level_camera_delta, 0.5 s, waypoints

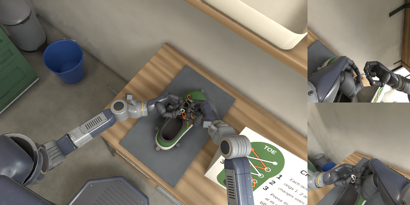R 172 837 295, -61 77 20, 31 0 95, 0, tips 18 39 106, 20 51 108, 7 44 68, -10 41 61, -22 40 55. L 158 849 304, 83 -15 -54, -55 -3 -84, 0, tips 18 -38 106, 19 -53 108, 7 -44 68, -10 -41 60, -22 -41 54. Base. Camera 1011, 6 93 37, 100 -6 0

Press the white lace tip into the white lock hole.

R489496507490503476500t500501499i500499499m500500500r500500500l500500500 L499505500497500501500t500498499i500502499m500500500r500500500l500500500 B500500500
